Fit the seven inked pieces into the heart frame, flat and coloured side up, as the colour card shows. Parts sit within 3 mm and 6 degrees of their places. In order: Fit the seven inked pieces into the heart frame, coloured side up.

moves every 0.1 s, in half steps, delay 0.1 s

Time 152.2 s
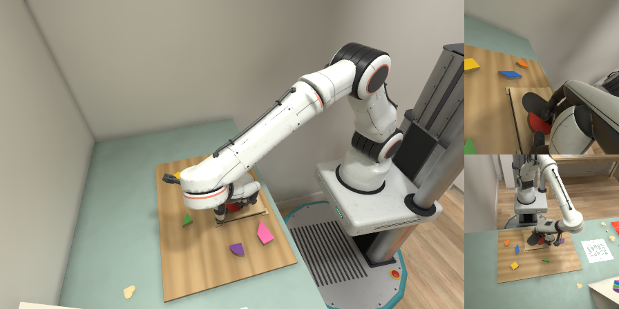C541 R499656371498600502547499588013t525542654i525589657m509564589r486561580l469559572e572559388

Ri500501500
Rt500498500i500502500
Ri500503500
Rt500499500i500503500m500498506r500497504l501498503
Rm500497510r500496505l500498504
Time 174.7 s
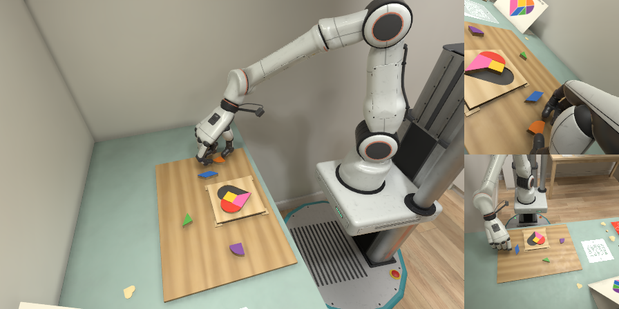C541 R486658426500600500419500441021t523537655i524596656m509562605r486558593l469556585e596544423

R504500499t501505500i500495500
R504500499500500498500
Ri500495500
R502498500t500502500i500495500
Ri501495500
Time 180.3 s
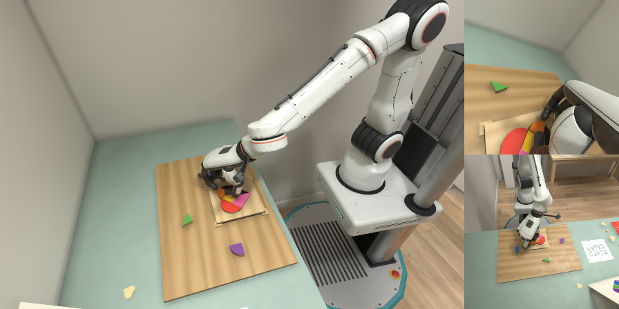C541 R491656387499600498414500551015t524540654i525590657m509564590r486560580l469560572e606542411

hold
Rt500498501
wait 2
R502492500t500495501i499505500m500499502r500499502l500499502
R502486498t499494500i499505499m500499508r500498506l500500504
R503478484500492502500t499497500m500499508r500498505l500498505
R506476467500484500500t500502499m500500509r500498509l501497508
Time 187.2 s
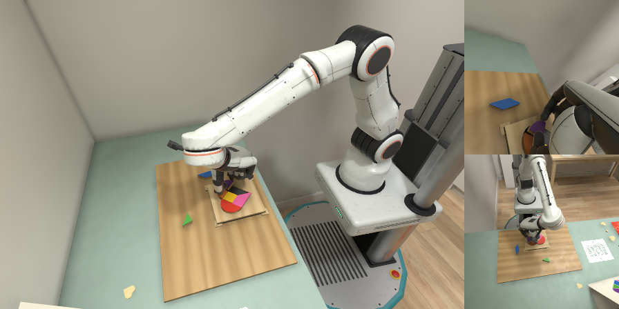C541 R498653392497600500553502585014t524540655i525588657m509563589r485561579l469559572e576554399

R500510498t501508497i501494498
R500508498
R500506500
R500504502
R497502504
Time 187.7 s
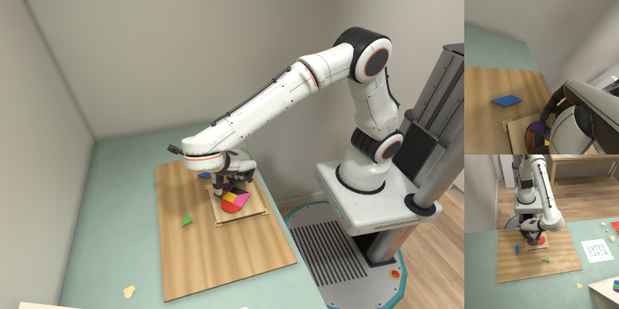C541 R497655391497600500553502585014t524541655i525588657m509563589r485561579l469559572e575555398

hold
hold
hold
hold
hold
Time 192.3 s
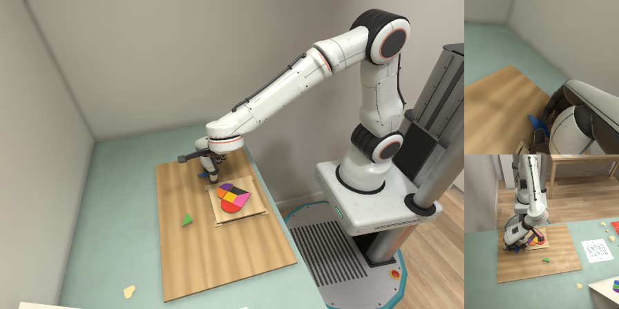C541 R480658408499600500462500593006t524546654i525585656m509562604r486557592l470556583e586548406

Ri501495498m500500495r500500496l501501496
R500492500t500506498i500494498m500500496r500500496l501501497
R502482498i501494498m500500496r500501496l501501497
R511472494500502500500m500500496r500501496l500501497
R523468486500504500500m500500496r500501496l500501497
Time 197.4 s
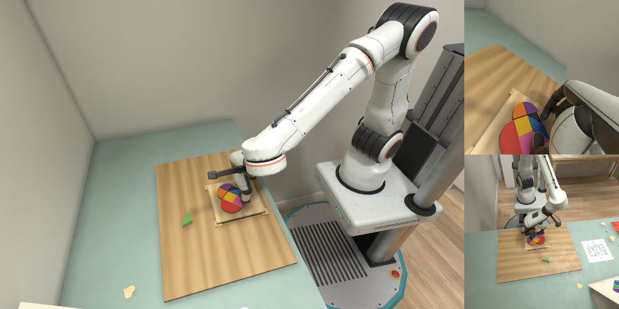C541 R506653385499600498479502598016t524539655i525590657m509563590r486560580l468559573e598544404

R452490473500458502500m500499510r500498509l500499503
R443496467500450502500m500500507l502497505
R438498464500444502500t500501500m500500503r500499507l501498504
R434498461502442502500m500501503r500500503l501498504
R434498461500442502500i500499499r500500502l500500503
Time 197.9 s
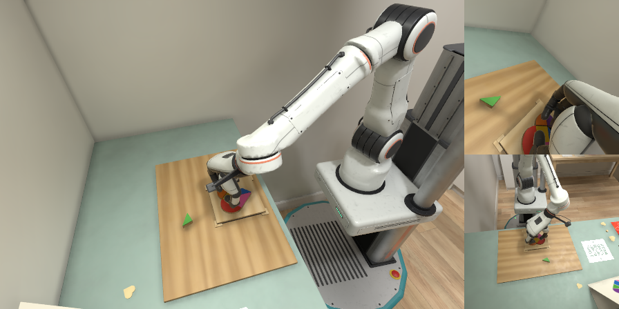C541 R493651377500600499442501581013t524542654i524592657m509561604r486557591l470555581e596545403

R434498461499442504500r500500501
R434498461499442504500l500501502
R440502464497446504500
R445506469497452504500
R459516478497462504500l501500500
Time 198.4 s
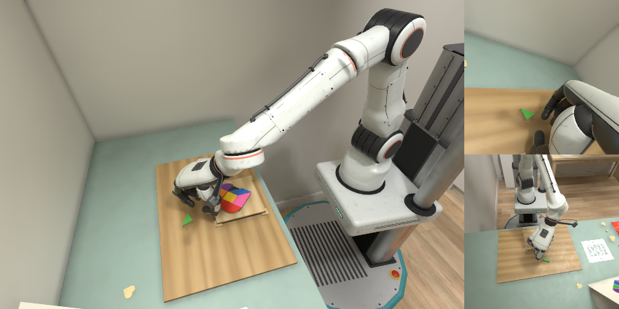C541 R475651366501600501408501540013t524542654i525591656m509562605r486557594l469555584e590547402

R472522485497476504500
R487522493497488504500
R496516499
R502510502
R502506502
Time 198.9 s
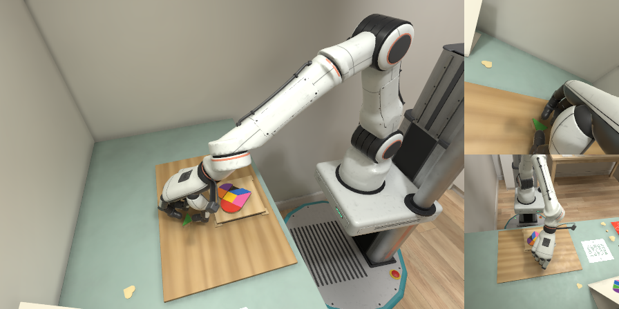C541 R468657362501600501402501520012t524543654i525591656m509562605r486557594l470556584e585549401

hold
R504500503
hold
hold
Rt500502500i500498500
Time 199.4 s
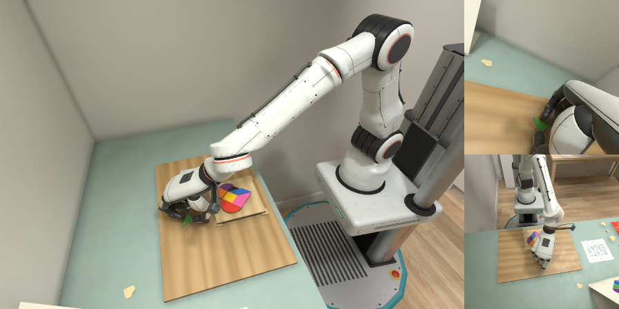C541 R468658362500600500402500520012t524543654i525591656m509562605r486557594l470556584e585549401

R502498502t500504500i500495500
Rt500504500
Rt500504500i501495500
Ri501495500
Rt500502500i501495500
Rt500498500i500499500
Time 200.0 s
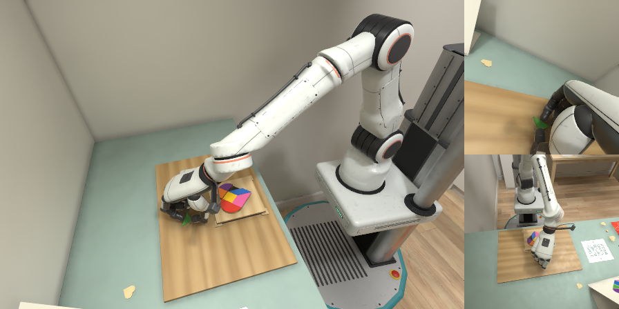C541 R468658362500600500402500520005t524547655i526585657m509562605r486557594l470556584e585549401

Rt500501499i500498499m500500499r500500499l500500499
Rt500503498i500496498m500500496r500500496l500500497
R502496502500498500500t501507497i501493497m500499495l501500496
R502490502m500500495r500500496l501501496
R502482502m500500495r500500496l501501496
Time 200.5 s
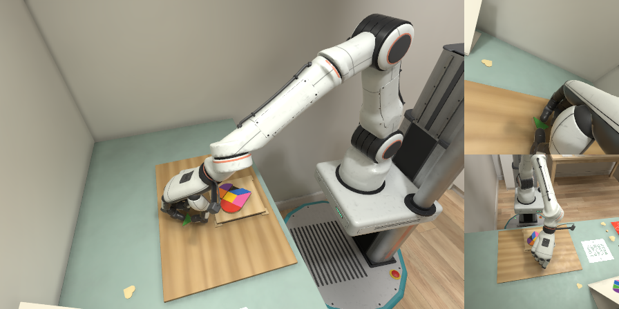C541 R468657362500600500402500520005t525546655i525584657m509561601r486557590l470556581e586549401

R507472505500490500500m500500496r500500496
R514464511500480500500m500500496r500501496l500501497
R521468518500468500500t500502500i500498500m500500496r500501496l500501497
R526478523498458500500t499498503i499501503m500500509r500500508l500499507
R526490523498458500500t499501503i500499503
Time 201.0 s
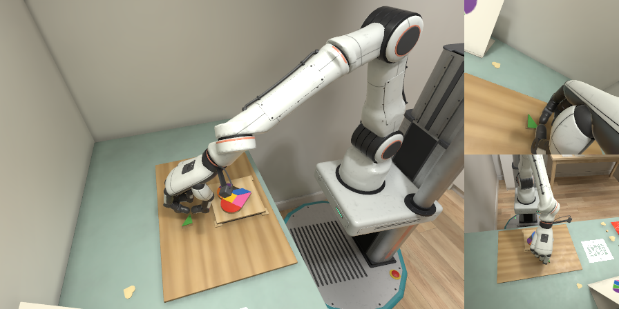C541 R471651365500600501400500501000t525553652i527577654m509562595r486558584l470557576e591546405

R521494518498468500500t499503502i500498502
Rt500505500i501496500
Rt500505500i500497500
R502500500500500500500t500500499i500499500
Rt500502499i500497498m499500499r500500499l500500499
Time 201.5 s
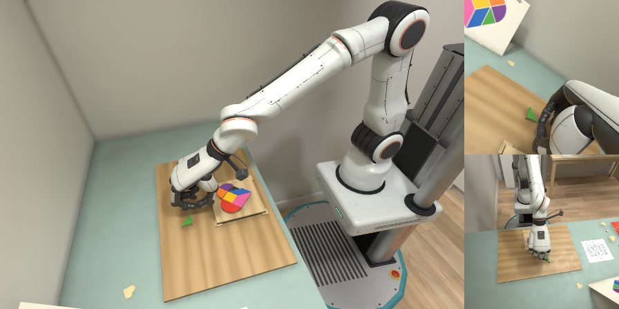C541 R474650367500600500402500483000t524557655i527575657m509561605r486557594l470556585e596544409

Rm500500496r500500496l500500497
Rt500503499i500496498m500500497r500500497
R502494502t500498500i500502500
R502486500t500490501i499511500m500500502r500500502l501500501
R500478498500506500500t500487500i498516500m499500503r500500503l500500502
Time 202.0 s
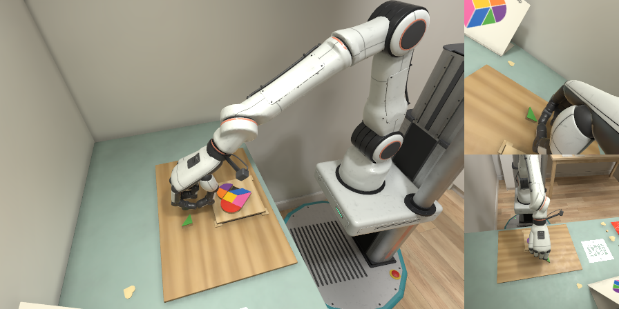C541 R474649367500600500402500482000t524554654i526577656m509561602r486557591l470556582e596544409

R496476497500512500500t500488500l500500502
R493482495498522500500t500494500i499507500l500500502
R491488492498530500500
R490494488498536500500
R489498486498538500500
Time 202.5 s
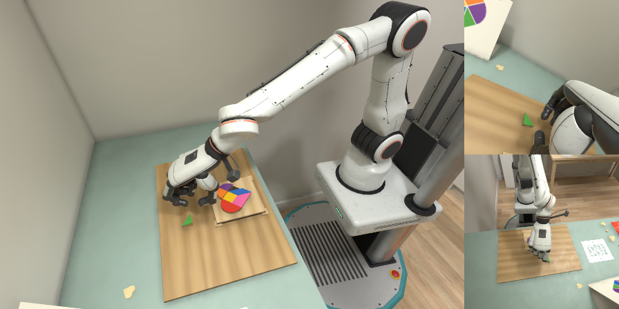C541 R472645365500600498400500505012t524542655i525590656m508561605r486557594l470556585e595545407

R490506486498540500500
R488512488498540500500
R490520488498536498500
R492528490500528498500
R497528495500518500500
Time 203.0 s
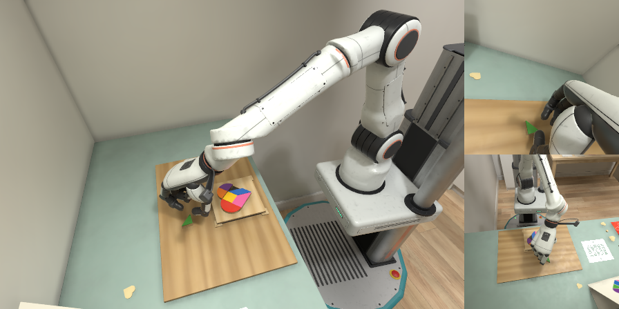C541 R470648362501600496407502536012t524543655i525590656m508561605r486557594l470556585e589547402

R498522498500508500500
R502514500
R502506500500500500500
hold
R502498502
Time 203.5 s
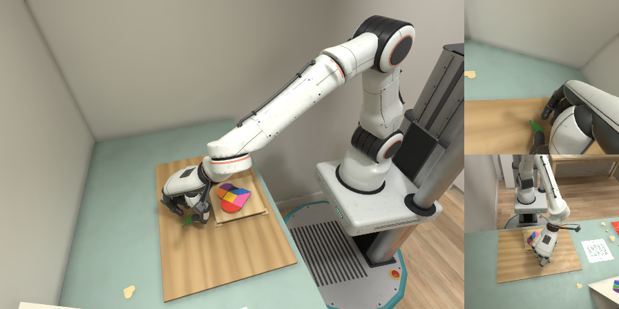C541 R469653361500600496409502542012t524543655i525590656m508561605r486557594l470556585e585549399

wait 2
R502504500502500502500
R502510498503502507500
R504516499503502507500
R504516501503500507500
R502512502
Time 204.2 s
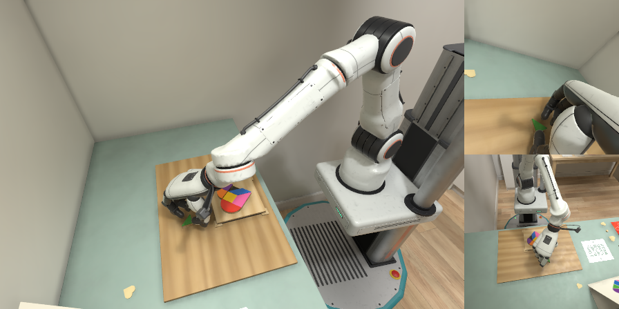C541 R469656361496600498409497542012t524543655i525590656m508561605r486557594l470556585e585550398

R502506502
hold
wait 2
Rt500507500i500495500
hold
hold
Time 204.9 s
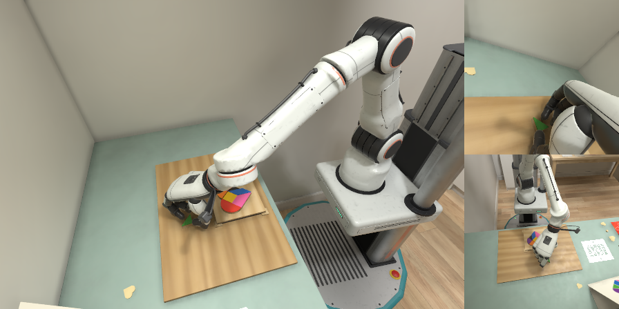C541 R469657361496600498409497542011t524544655i525590656m508561605r486557594l470556585e585550398

Ri501495500
Rt500501500i501495500
Rt500497499i500499499
Rt500500498i500498498m500501499r500500498l501500498
Rt501505497i501494497m501500496r500500496l501500496
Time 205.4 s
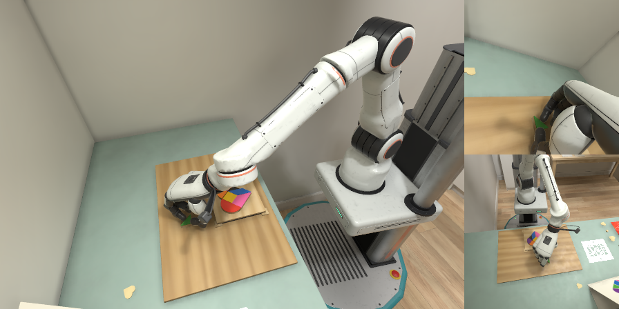C541 R469657361496600498409497542003t524548655i526585657m508561605r486557594l470556585e585550398

R502494502t501507498i501493498m501500495r500500496
R502488502t500501501i500500501m500500502r500500502l500500502
R503476505500496500500t500501502i500498502
R509466508500486500500t499501502i500498502
R514466513500476500500t499503501
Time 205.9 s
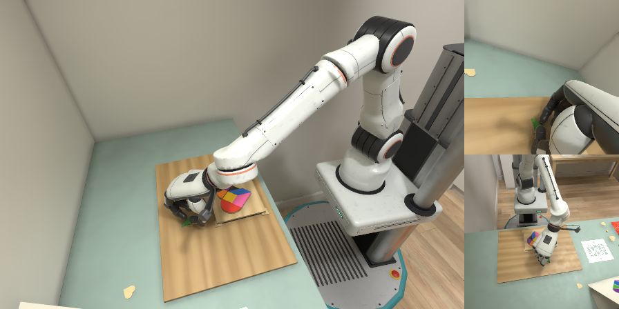C541 R469655361496600498409497541000t525552654i526581656m509561604r486557593l470556584e586549399

R512482512500482500500t499504500i500495500
Rt500505500i500495500
hold
R500498500t501500500i500499499
Rt501502499i501496498m500500499r500500499l500500499
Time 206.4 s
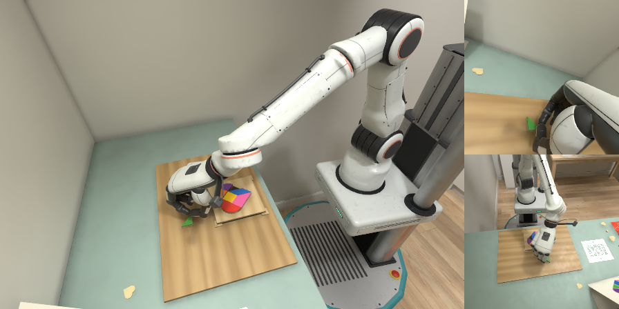C541 R471651362496600498405497531000t524557655i526575658m509561605r486557594l470556585e590547402

R502498502m500500497r500500497l500500497
R502494502t500499499i500500499m500500498l500500498
R502490502t500492500i499509500m500500501r499500500l501500500
R502484500500502500500t500487502i498515500m500500503r500500502l501500502
R502480500500504500500t500488501i498514500
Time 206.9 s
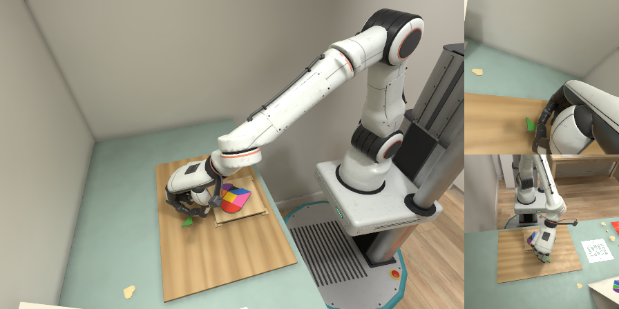C541 R471650363496600498405497531000t525553654i526579656m509561604r486557592l470556583e591547402

R499478496500512498500l500500501
R495484493501520496500t500497499
R496502491501524494500i500501500
R496518491503524494500
R495532493503520496500
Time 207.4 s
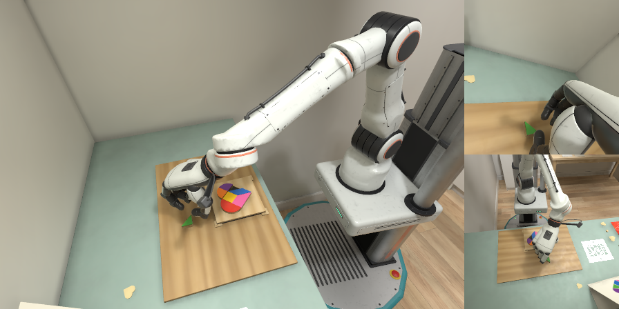C541 R470647361498600499410499543012t525542655i525590656m509562605r486557593l470556585e588548400

R497536495502512498500
R500532500
R502524502500502500500
R504516503
R502510502
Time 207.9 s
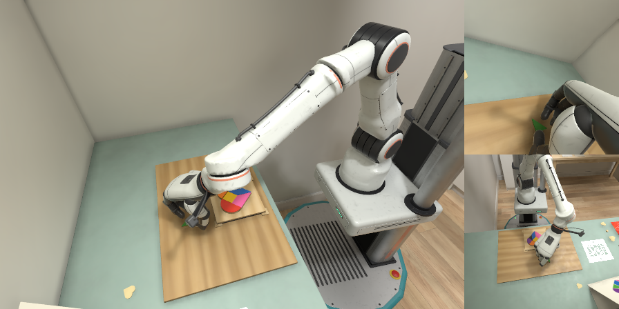C541 R469656360500600500415500553012t525542655i525590656m509562605r486557593l470556585e582552395

hold
R502502502
hold
hold
hold
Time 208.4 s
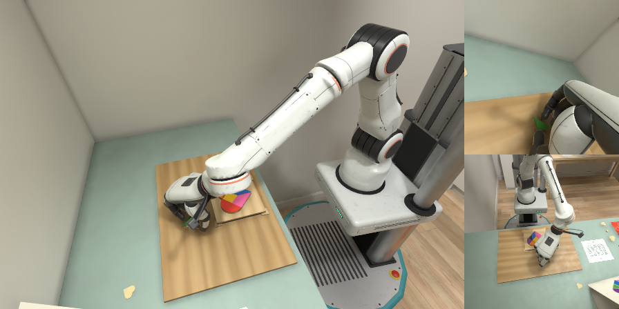C541 R469658360500600500415500553012t525542655i525590656m509562605r486557593l470556585e581552395

R502498502t500506500i500495500
R501498504
hold
R502498502t500503500i501495500
Ri501495500
Rt500497500i500499500
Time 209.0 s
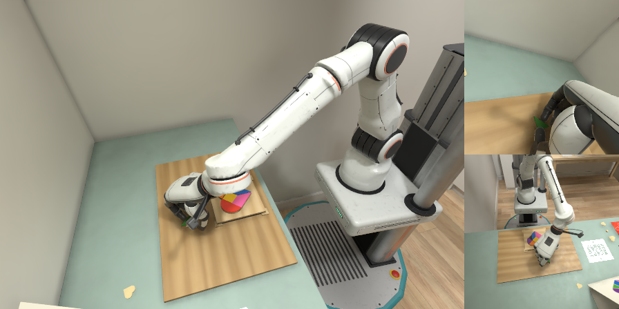C541 R469658360500600500415500553004t525548655i525585657m509561605r486557593l470556585e581552395

Rt500500498i500498498m500500499r499500499l500500499
Rt500503497i500496497m500500496r500500496l500500496
Rt500507497i501493497m500499495l501501496
R502496502m500500495r500500496l501501496
R502490502t500505498i501495498m500500495r500500496l501501496
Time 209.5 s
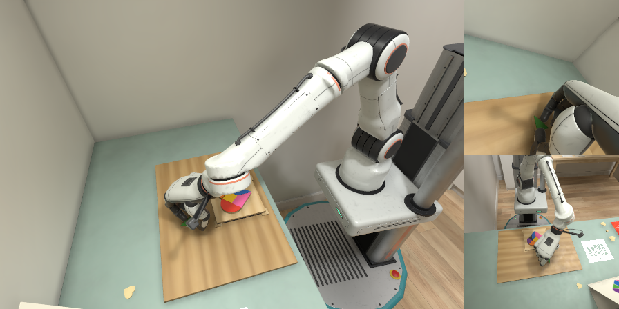C541 R469658360500600500415500553004t525547654i525584656m509561601r486557590l470556581e581552395

R502482502498498500500t500503499i501496498m500500495r500500496
R507470507498488502500i500497499m500500496r500501496l500501497
R512462512500476502500m500501497l500501498
R519468518500464500500r499502498
R524480523500454500500t500504499i501496498m500501498l500500499
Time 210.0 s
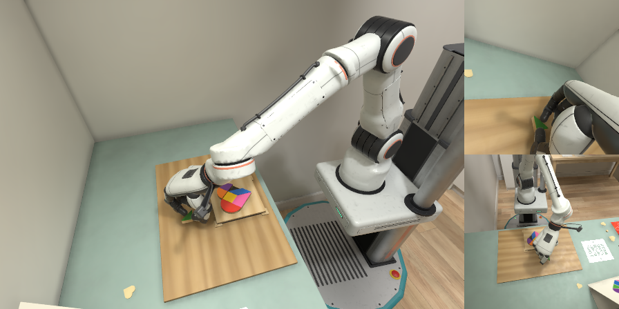C541 R471651361500600500409500541004t525547654i525584657m509562595r486558584l470558576e586549398

R527490528500446500500i501495498m500501498r499502498l500500498
R529496528498442500500t500505498i501495497m500501497r500501497l500501498
R526498525498448500500t500506498i501494497m500501497r500501497l500501497
R520498522498458500500m500501497r500501497
R519498518498466500500r500502498
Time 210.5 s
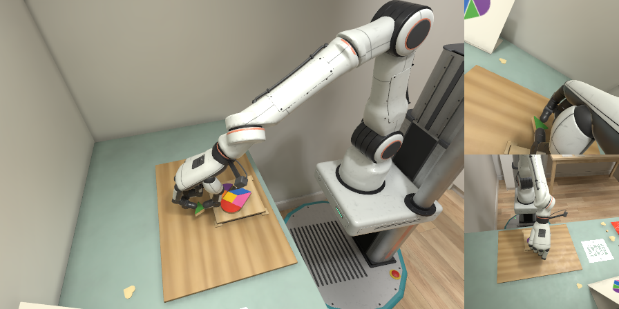C541 R478650368500600501400500491005t524547655i525583657m509564590r486560581l469559573e598544409

R519498518498466500500
R517498516498466500500
R515498515498468500500
R515498515498468500500
R517498518498468500500
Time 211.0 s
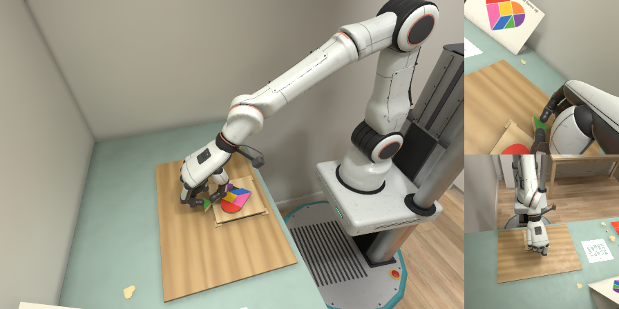C541 R482650372499600501407500464005t524547655i525583657m509564590r486561580l469559573e602543412

R519500518498464500500
R521500518498462498500
R519498518498460498500
R521498520498456498500
R526498523498448500500
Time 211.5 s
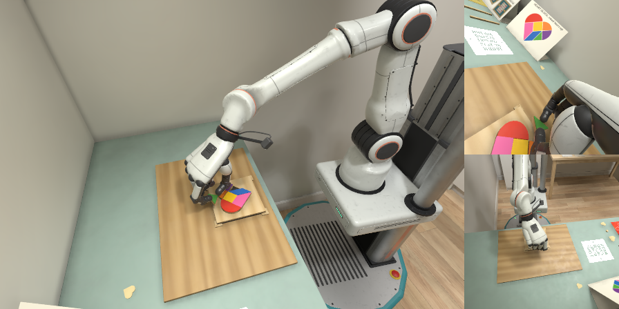C541 R486650377499600501425500433005t524547655i525583657m509564589r486561580l469559573e602543414

R529500528498440498500
R531500530498436498500
R533500531499434496500
R533500531499432496500
R531500530501436496500
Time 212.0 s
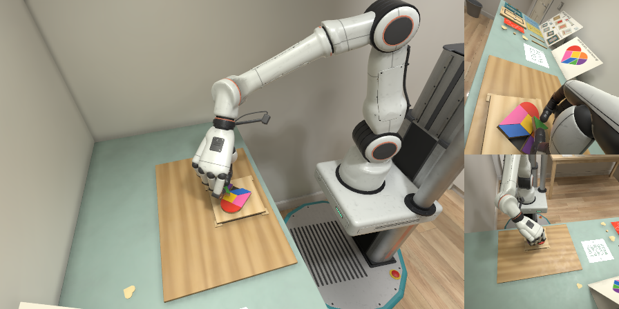C541 R495650384497600501474500403005t524547655i525583657m509564589r486561580l469559573e595544416

R527500528501442496500
R524502523501450494500
R519506516501464494500
R514508511501474494500
R509506506501486496500
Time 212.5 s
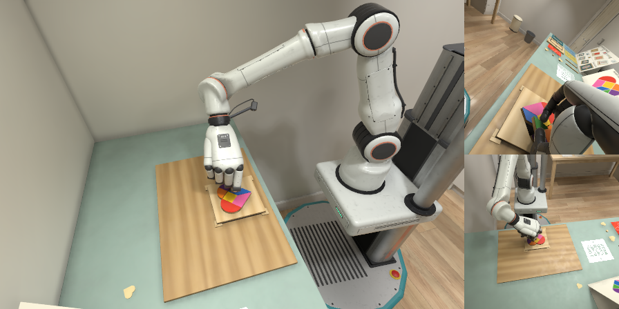C541 R501650390498600500520500402005t524547655i525583657m509564589r486561580l469559573e586547418

R506506503501494496500
R504504503t501505498i501495498m500500499
Rt500503499i500497499m500500501
Rm500499503r500499502l501500502
Rm500499504r500499503l501499503
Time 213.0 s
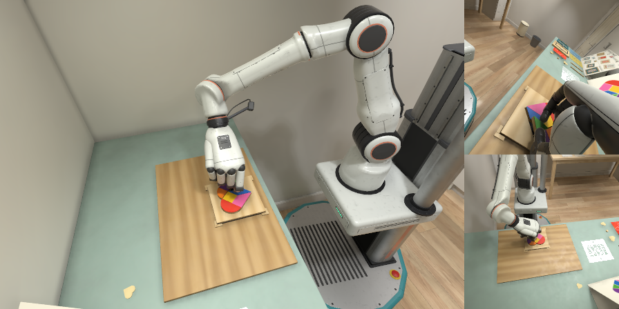C541 R501652390500600500524500403005t525547655i525583657m509564590r486561580l469559573e584548418

R502498500500498500500m500499504r500499503
R502500500500492500500r500499502l501499502
R500500498500486500500
R500500498502482500500t500503498
R500500500502484500500
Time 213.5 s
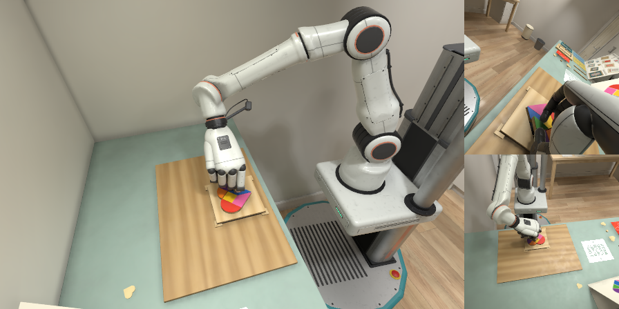C541 R501652390499600500531500405004t524547655i525583657m509563594r486559584l470558576e582549417

R500502500500488498500t501504498
R500504500i501496498m500500499r499501499l500501499
R502508500500496500500t500503499i500497498
R502508500i501497498m499500500r499500500l501500500
R498508498m500500501r500499501l501499501
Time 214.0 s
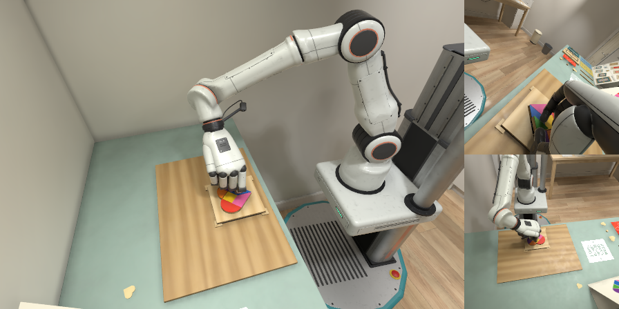C541 R501653390500600501539501408004t525547655i525584657m509563593r485560583l469558575e579550417

R496508497
R500508500
R502506500
hold
R502500502
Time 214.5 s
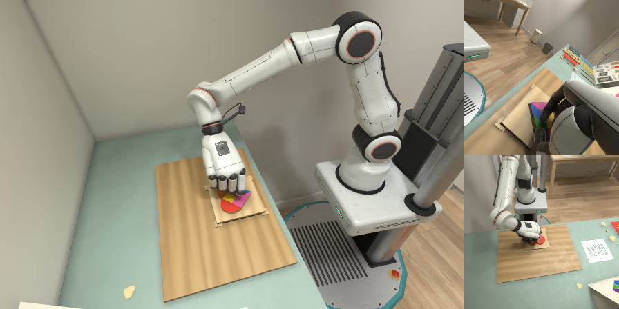C541 R500656389500600501539501408004t525547655i526584657m509563594r486559584l470557576e577551417

hold
hold
hold
Rt500502499i500498499
Rt500501500i500499500
Rt500499500i500501500
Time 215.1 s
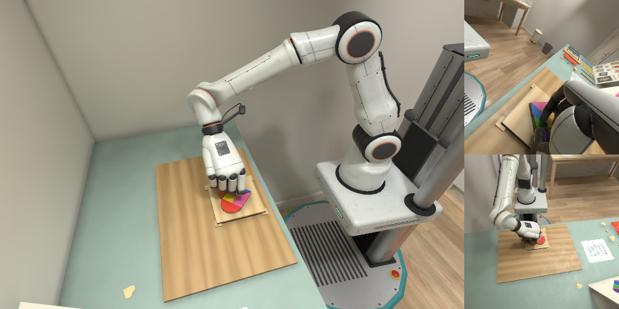C541 R500656390500600501539501408004t525547655i526584657m509563594r486559584l470557576e577551417

hold
Rt500497500i500503500
Rt500498500
Rt500499500
hold
